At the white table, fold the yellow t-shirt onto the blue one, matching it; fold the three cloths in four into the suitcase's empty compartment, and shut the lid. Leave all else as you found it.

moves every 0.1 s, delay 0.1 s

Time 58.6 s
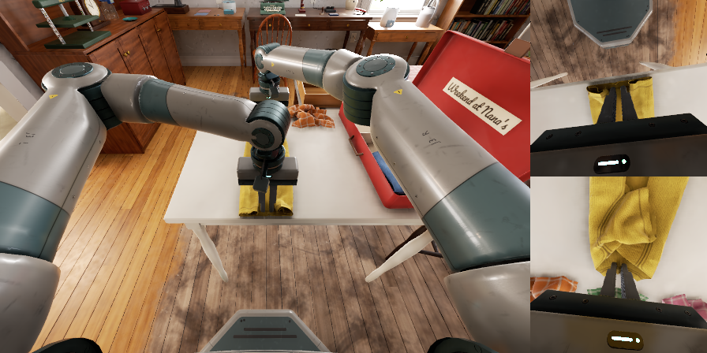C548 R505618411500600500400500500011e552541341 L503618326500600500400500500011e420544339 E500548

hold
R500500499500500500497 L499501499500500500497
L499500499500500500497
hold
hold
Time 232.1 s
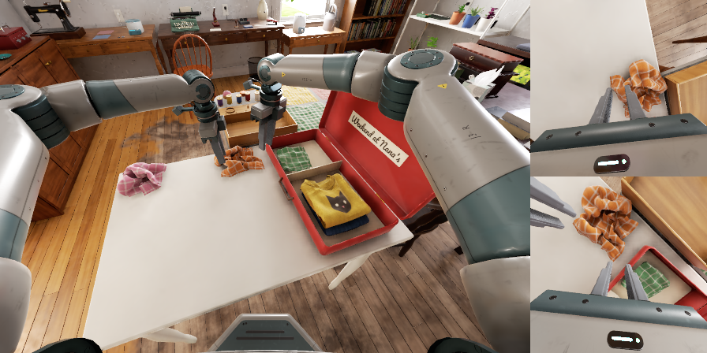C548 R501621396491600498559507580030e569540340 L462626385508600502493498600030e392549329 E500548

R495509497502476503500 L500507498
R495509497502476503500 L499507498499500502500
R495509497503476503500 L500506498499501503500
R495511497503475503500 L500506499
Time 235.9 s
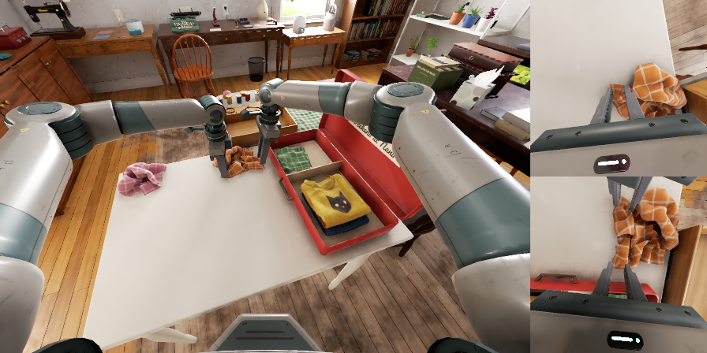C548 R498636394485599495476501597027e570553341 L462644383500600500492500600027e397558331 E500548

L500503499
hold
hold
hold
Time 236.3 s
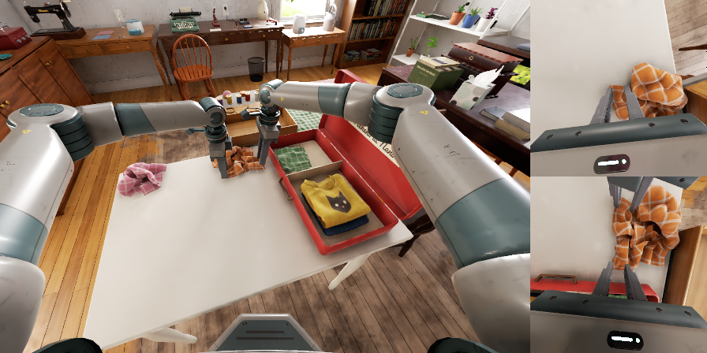C548 R497637394485599495476501597027e570553341 L462645384500600500492500600027e397559331 E500548

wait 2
L500501498
L500501497500500500495
hold
L500501496500500500496
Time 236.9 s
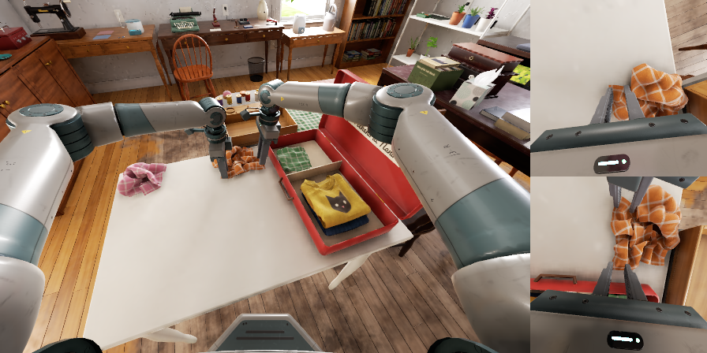C548 R497637394485599495476501597027e570553341 L462645384500600500492500600022e397559331 E500548

hold
L501501496499500500495
L501501496
L501501496499500500496
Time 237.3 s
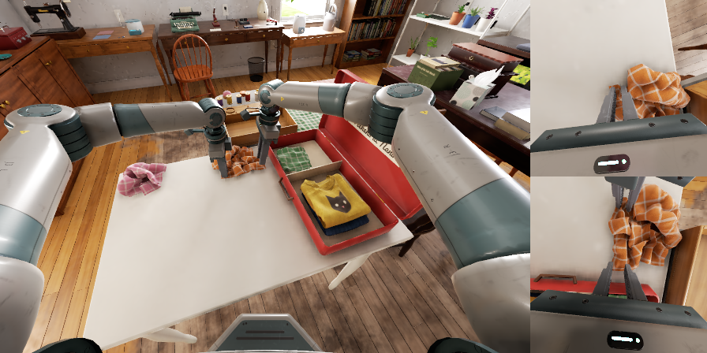C548 R497637394485599495476501597027e570553341 L462645383500600501491499600013e396559331 E500548

L501501495
L500501495500500501497e502498501
R501499499
L500501496500500500505
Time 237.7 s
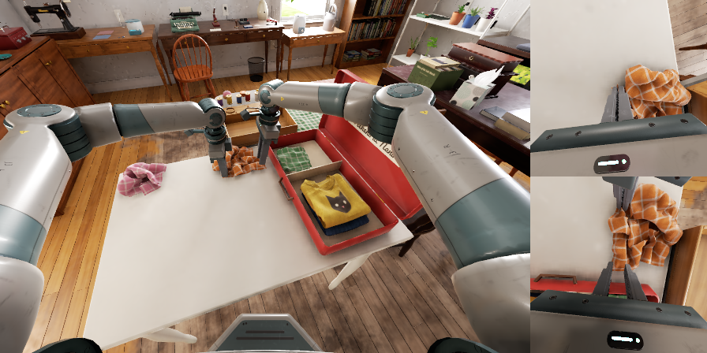C548 R497636394485599495476501597027e570553341 L462645382500600501491499600002e396559331 E500548

L500501497499500500500
hold
L500501498
L500501498500500500495
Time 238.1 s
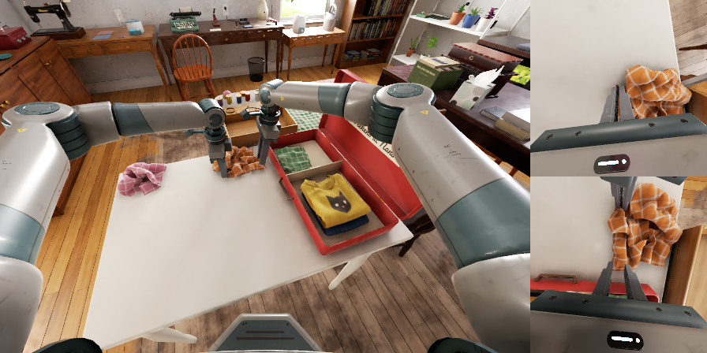C548 R497636394485599495476501597027e570553341 L462645382500600501491500600005e396558331 E500548

hold
hold
hold
hold
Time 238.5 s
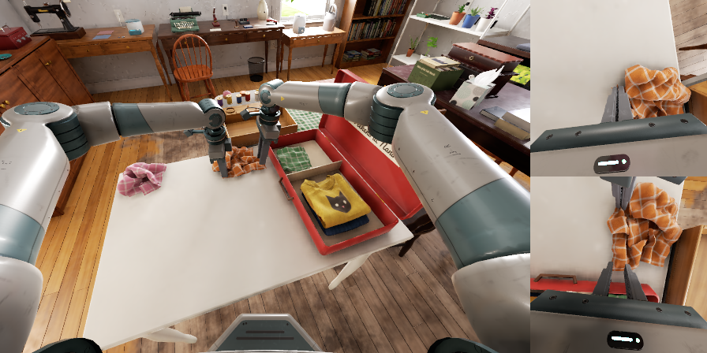C548 R497636394485599495476501597027e570553341 L462645382501600501491499600002e396558331 E500548

hold
R501500499501499498500 L500500498500500499500
R502501499502498496500 L500499498501500497500
R502503498503497493500 L500497498502500493500
R503506498504496490500 L500496498503500490500
R502509498504495489500 L500496499503500489500
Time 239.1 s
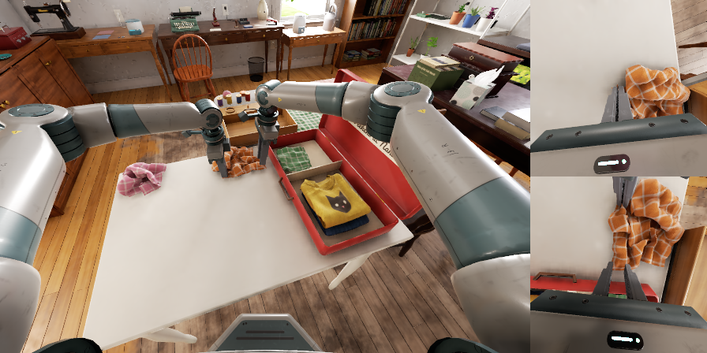C548 R498638394491600497473500596027e567552341 L462645381506600502491498600002e392558329 E500548

R501512499503496491500 L500496499503500491500
R501515499502497494500 L500497499502501494500
R502516499
R502515499
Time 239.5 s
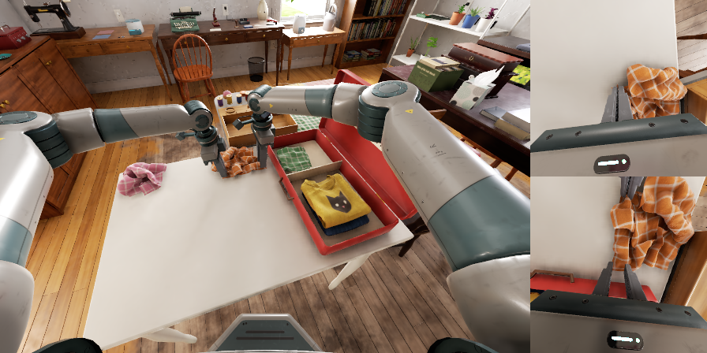C548 R498641394499600499470500595027e563553341 L462644381514599505491497600002e388560326 E500548

R502512499
R501507499
hold
hold
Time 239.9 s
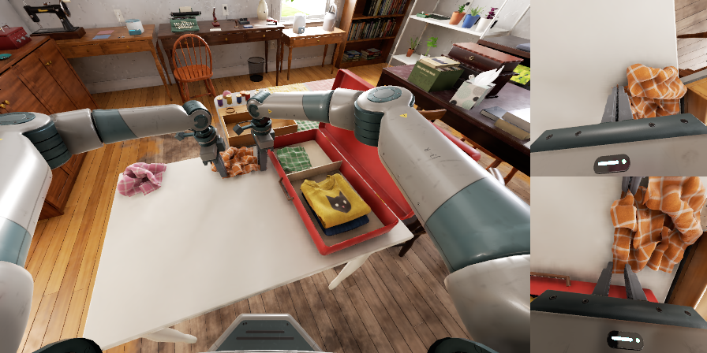C548 R498645394500600500469500595027e562555341 L462644381515599505492496600002e387560326 E500548

hold
R501500498 L501499500
R501500498500500500495
R501500497
R502500497500500500494
R502500496
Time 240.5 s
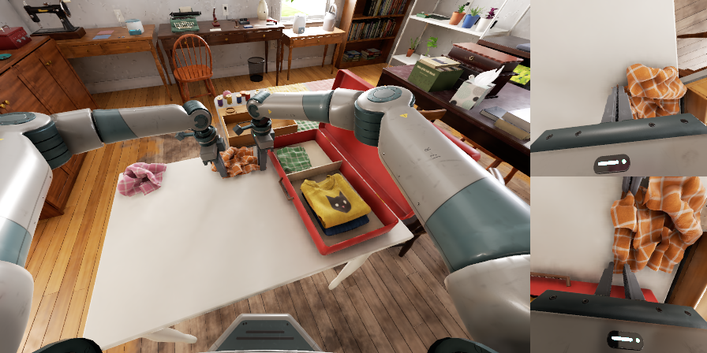C548 R498645393500600500469500595022e562555341 L462644382515599505492496600002e387560326 E500548

R502500496500500500495
hold
R502500496500500500497
hold
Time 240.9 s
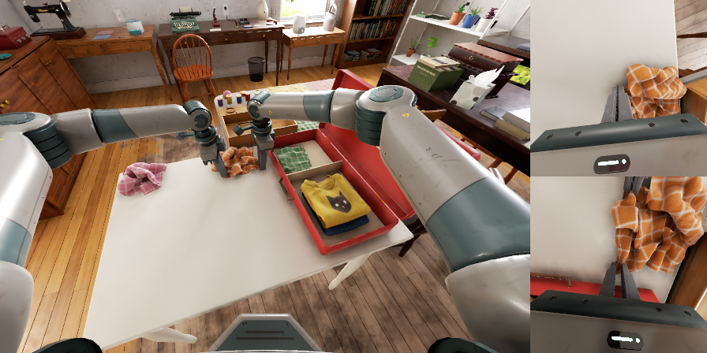C548 R499645393500600500469500595009e563555341 L462644382515599505492496600002e387560326 E500548

R502500496500500500497
hold
R501500497500500500504
R501500497
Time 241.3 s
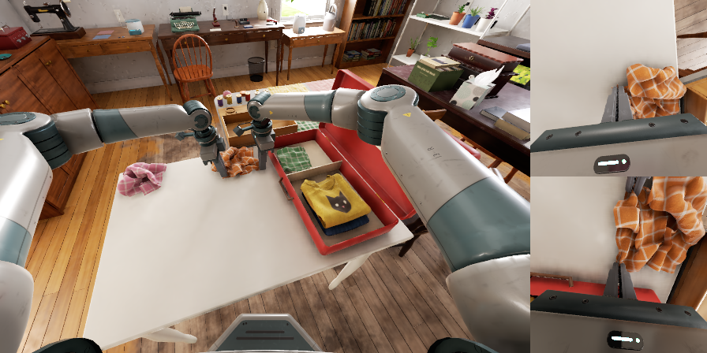C548 R499645392500600500470500595003e564555341 L462644382515599505492496600002e387560326 E500548

hold
hold
R501500498500500500495
hold
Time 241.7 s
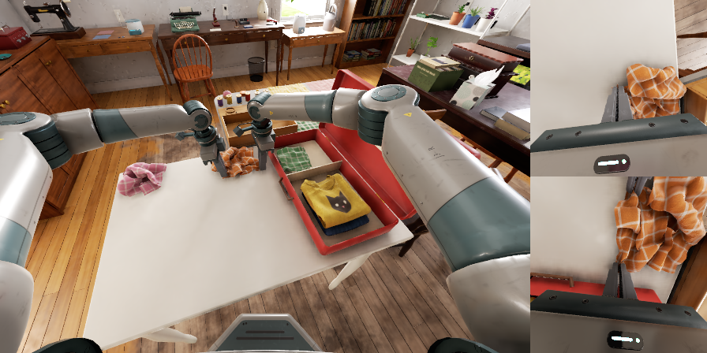C548 R499645392500600500470500595005e564555341 L462644382515599505492496600002e387560326 E500548

hold
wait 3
R501495498 L500494499
R501488498500501500500 L499489498
R500478498500503501500 L498480498
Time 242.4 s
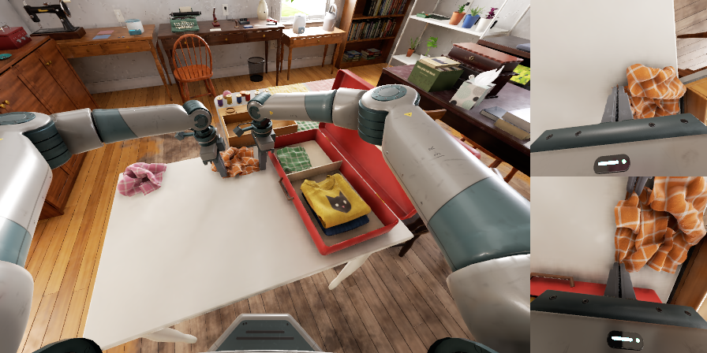C548 R499645392500600500470500595002e564554341 L462643381515599505492496600002e387560326 E500548

R500468498500504501500 L496472498500501500500
R500461497499505502500e503479500 L495464499
R500456498499507502500e503474499 L493459500500502501500
R499453498499508502500e501473499 L491456504499502502500
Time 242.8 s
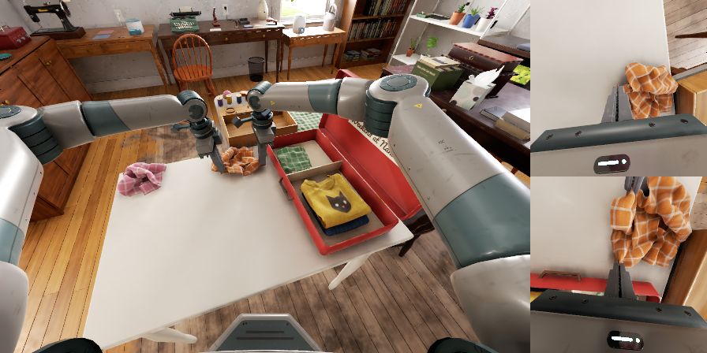C548 R499635391499600500474500597002e566550341 L460635381515599505492496600002e385556325 E500548

R498453498499510501500e499475498 L490455508499503503500
R497453497500510501500 L487455512498503504500
R497454497500511501500 L486454515498503505500e513474507
R497454498500511502500 L485453517498503505500e513473506
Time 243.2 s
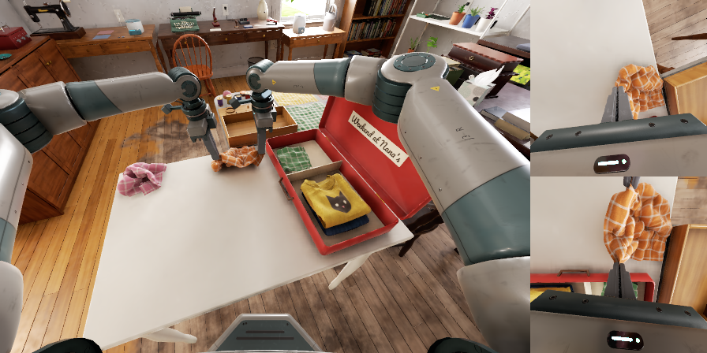C548 R498619391497600500486500599002e567538340 L456619385512599503496498600002e386547325 E500548

R498455498500511502500 L485453517498503505500e516472507
R498454498500510502500 L485453514498503505500
R499453498500509501500 L487453510499502505500
R500452498500506499500 L488452506500502504500
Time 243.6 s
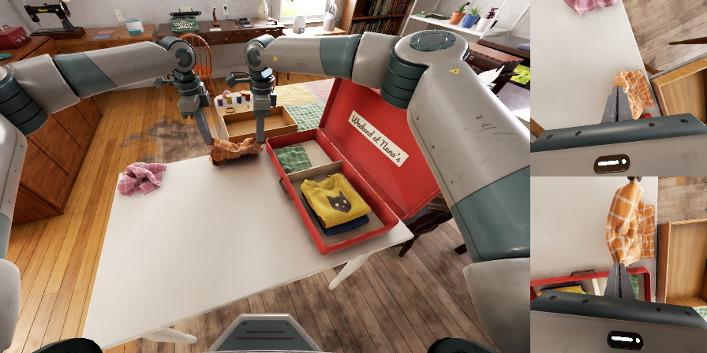C548 R497606391495600500496500600002e568532339 L452606390507600500499500600002e388540326 E500548

R500451498 L489452502500501504500
R500451498500501498500 L489451500
R500451498500501497500 L489451500500500503500
R501455498 L490454499500500503500e507477499
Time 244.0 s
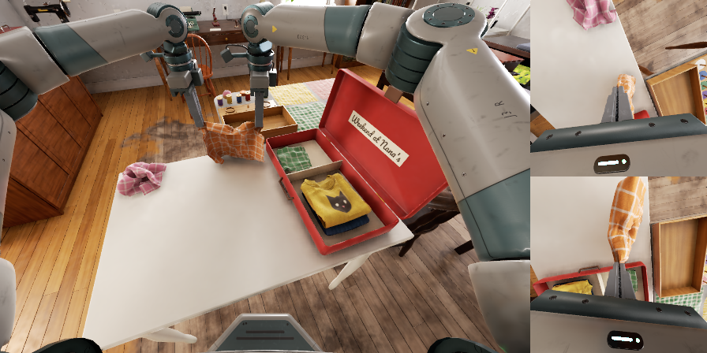C548 R496589391497600500499500600002e565522337 L447590391503600500500500600002e390531326 E500548

R501459499500500497500 L492458498500500503500e507477498
R501466499 L494466498
R501474499 L496474497500500502500
R501484499 L498483498
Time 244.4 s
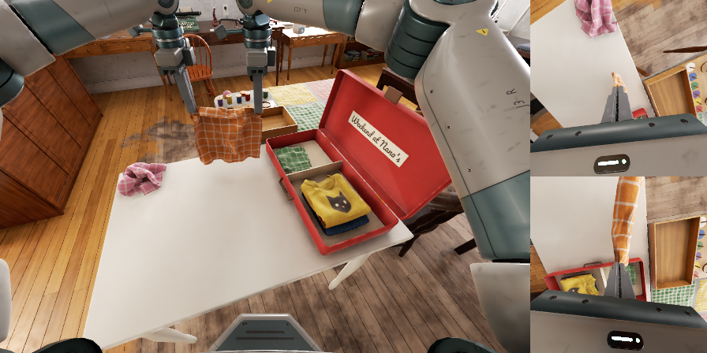C548 R496579391500600500499500600002e562517336 L445579391501600500500500600002e391524325 E500548

R502491499
hold
hold
hold
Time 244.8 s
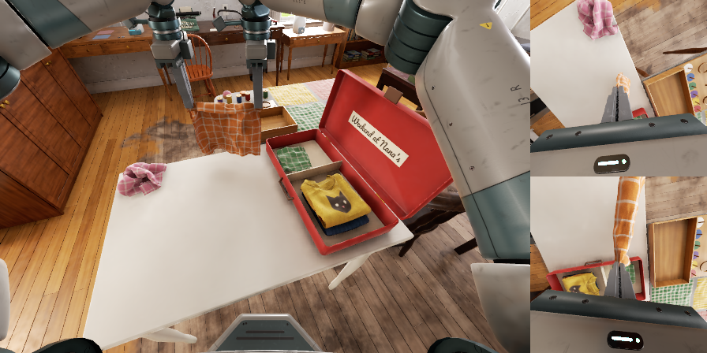C548 R496576391500600500499500600002e561516335 L444577391500600500500500600002e392523325 E500548

hold
hold
hold
hold
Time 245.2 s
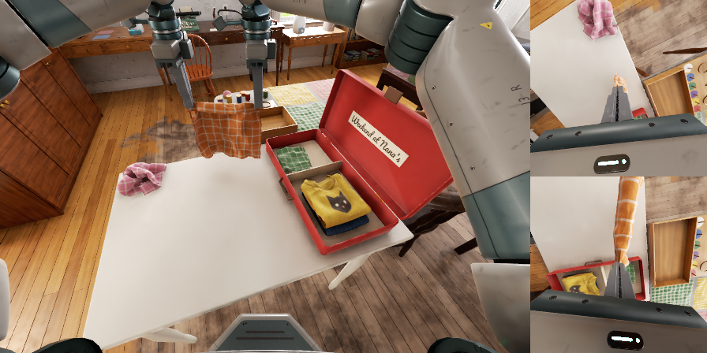C548 R497576391500600500499500600002e562516335 L444576391500600500500500600002e392523325 E500548

hold
hold
hold
hold
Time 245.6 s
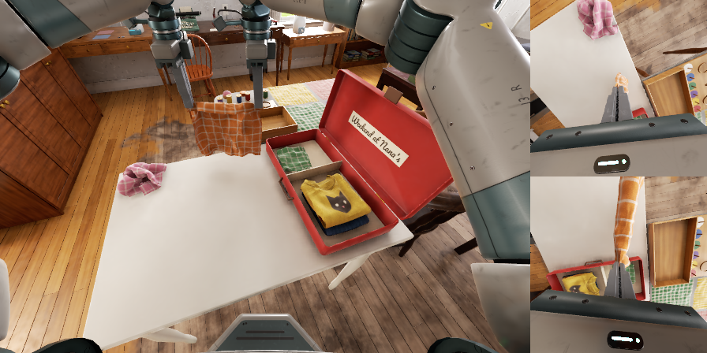C548 R497576391500600500499500600002e562516335 L444576391500600500500500600002e392523325 E500548

hold
hold
hold
hold
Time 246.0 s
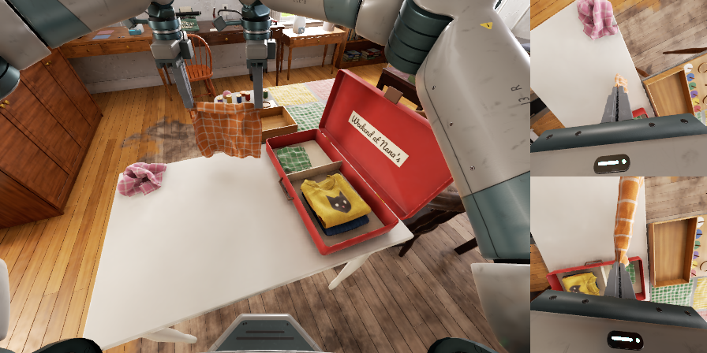C548 R497576391500600500499500600002e562516335 L444577391500600500500500600002e392523325 E500548

hold
hold
hold
hold
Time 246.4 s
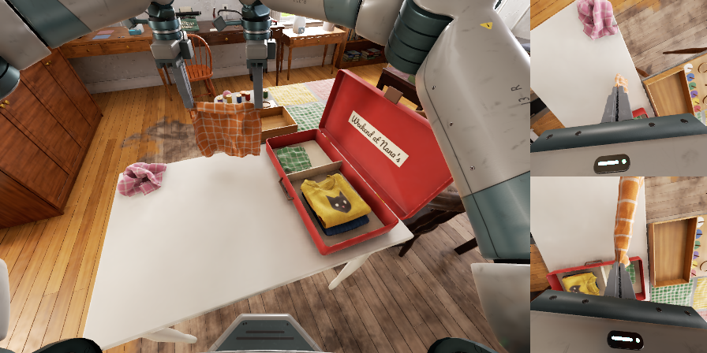C548 R497576391500600500499500600002e562516335 L444577391500600500500500600002e392523325 E500548

hold
hold
hold
hold
